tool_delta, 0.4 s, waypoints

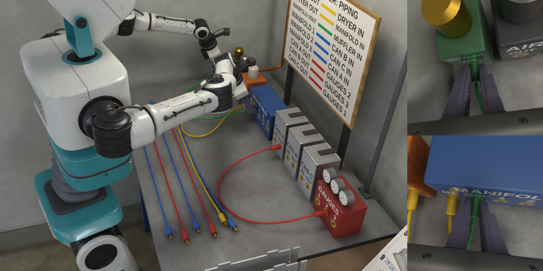R 173 906 1351, 41 87 28, 28 17 -95, 14. L 90 910 1636, 40 87 28, 28 17 -94, 14. Base. Camera 1815, 0 61 79, 100 0 0

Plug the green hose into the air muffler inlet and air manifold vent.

R499501498500502500486 L497500498500502500486 B501500499
